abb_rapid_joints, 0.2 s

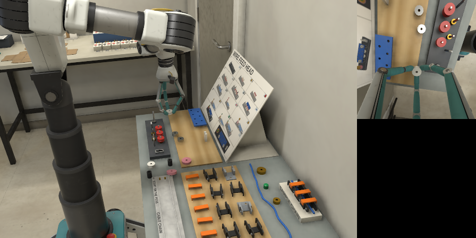R joints 77 3 -113 103 70 -71 -52, 397 156 55, 0 0 -100, -93 36 0, 21, tips 0 -15 199, 14 9 199, -16 10 199. Torso joints 485. Camera 279 -1098 715, 11 87 -49, 99 -15 -5
MoveAbsJ [77.0,2.8,-113.1,103.1,70.3,-70.6,-52.2], vmax, fine, tool0;
g_MoveTo 21.0;
Set_thumb [0.0,-15.5,198.6];
Set_index [14.3,8.6,199.3];
Set_middle [-15.8,9.6,199.0];
Set_torso [484.6];

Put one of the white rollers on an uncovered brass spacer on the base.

MoveAbsJ [79.4,10.1,-115.2,115.2,67.9,-71.1,-54.5], vmax, fine, tool0;
g_MoveTo 6.0;
Set_thumb [0.0,-2.7,194.5];
Set_index [-3.7,-1.4,191.9];
Set_middle [1.5,-0.4,192.4];
